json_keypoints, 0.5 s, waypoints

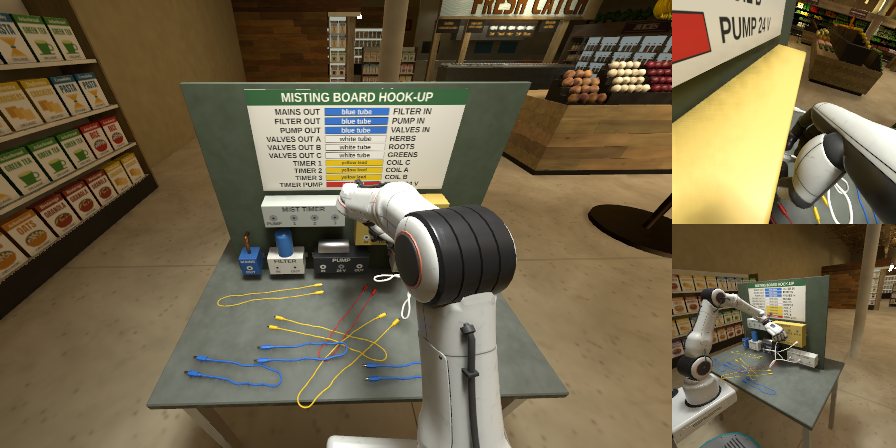R 716 1 1007, 36 0 -93, -2 -100 -1, 11, tips 24 44 154, 25 90 156, 9 62 105, -14 57 93, -30 55 84. Base. Camera 29 161 1584, 80 3 -59, 4 -100 0
{"arm": {"points": [672.5, 1.7, 1118.9, 716.3, 16.7, 1007.2, 715.6, -14.0, 1007.0], "thumb": [24.4, 43.7, 154.3], "index": [25.0, 89.6, 156.4], "middle": [9.3, 61.9, 104.8], "ring": [-14.4, 57.3, 93.3], "little": [-30.3, 55.5, 84.0]}, "base": [0.0, 0.0, 0.000]}

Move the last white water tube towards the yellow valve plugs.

{"arm": {"points": [642.2, -0.5, 1126.7, 685.8, 14.3, 1014.9, 685.3, -15.9, 1014.7], "thumb": [23.9, 43.8, 154.1], "index": [25.3, 89.4, 155.8], "middle": [9.3, 62.0, 105.1], "ring": [-14.5, 57.3, 92.9], "little": [-29.6, 55.5, 84.3]}, "base": [0.4, -0.5, 0.000]}
